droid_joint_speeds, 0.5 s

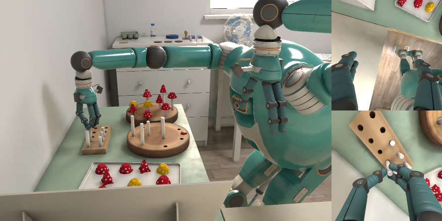R joints 121 31 -72 30 88 -93 -109, 705 -131 94, 2 0 -100, -70 72 -1, 0, tips 0 -7 146, 12 12 147, -12 9 147. L joints 75 134 -16 130 -42 92 -51, 296 325 263, 0 0 -100, 0 -100 0, 126, tips 0 75 145, 12 -74 147, -12 -74 147. Torso joints 346. Base. Camera 677 874 528, -24 -90 -37, -96 27 -1

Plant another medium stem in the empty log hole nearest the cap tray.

[0.18, 0.39, 0.03, 1.01, 0.22, -0.24, 0.70, 1.00, 0.000, 0.000, 0.000, 0.000, 0.000, 0.000, 0.000, 0.000, 0.000, 0.01, 0.00, 0.01, -0.01, 0.01, 0.01, 0.00, 0.00, 0.000, 0.000, 0.000, 0.000, 0.000, 0.000, 0.000, 0.000, 0.000, -0.004, 0.000, 0.000, 0.000]
